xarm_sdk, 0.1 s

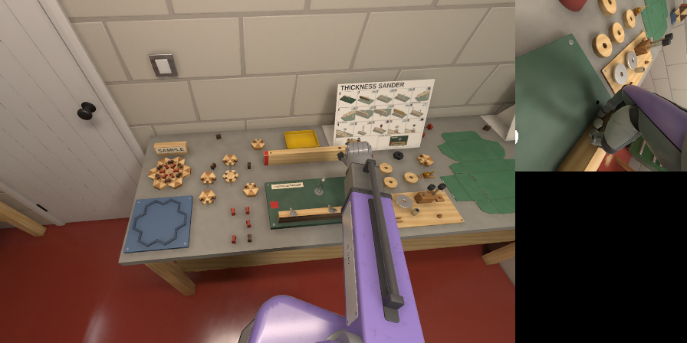R 554 12 48, -52 18 -84, 34 -85 -40, 11, tips 15 27 122, 15 70 123, 7 36 86, -8 31 78, -18 32 70. Base. Camera 27 197 829, 57 20 -80, 33 -94 0
arm.set_servo_cartesian([553.8, 11.9, 47.6, -154.7, 22.2, 31.6])
arm.set_gripper_position(103)
arm.move_thumb(14.9, 27.1, 122.1)
arm.move_index(15.2, 70.3, 123.1)
arm.move_middle(6.7, 36.4, 86.5)
arm.move_ring(-8.3, 31.4, 77.8)
arm.move_little(-18.2, 32.0, 69.9)
base.move(0.0, 0.0, 0.0)

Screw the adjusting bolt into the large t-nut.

arm.set_servo_cartesian([553.2, 10.5, 46.5, -147.8, 21.3, 33.7])
arm.set_gripper_position(27)
arm.move_thumb(14.4, 32.3, 121.3)
arm.move_index(15.3, 63.5, 122.1)
arm.move_middle(6.7, 36.0, 86.1)
arm.move_ring(-8.3, 31.3, 78.3)
arm.move_little(-18.1, 32.0, 71.2)
base.move(-0.1, 0.1, 0.0)
